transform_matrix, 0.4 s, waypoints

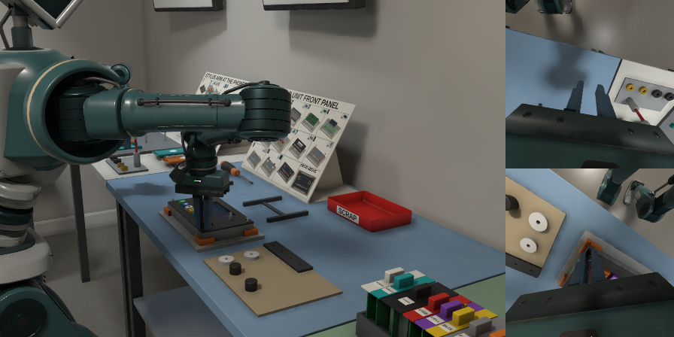R 321 -177 56, 0 0 -100, -55 84 -1, 8. L 401 353 130, -1 0 -100, 19 98 0, 23. Base. Camera -311 -1129 507, 61 75 -27, 78 -63 0
right matrix: -0.838 -0.546 0.003 0.321 -0.546 0.838 -0.004 -0.177 -0.001 -0.005 -1.000 0.056; gripper: 0.008
left matrix: -0.981 0.192 -0.006 0.401 0.192 0.981 -0.002 0.353 0.005 -0.003 -1.000 0.130; gripper: 0.023
base: 0.000 0.000 0.000

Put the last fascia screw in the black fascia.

right matrix: -0.838 -0.546 -0.001 0.320 -0.546 0.838 0.000 -0.178 0.000 0.001 -1.000 0.054; gripper: 0.000
left matrix: -0.980 0.198 0.001 0.401 0.198 0.980 0.000 0.353 -0.001 0.000 -1.000 0.130
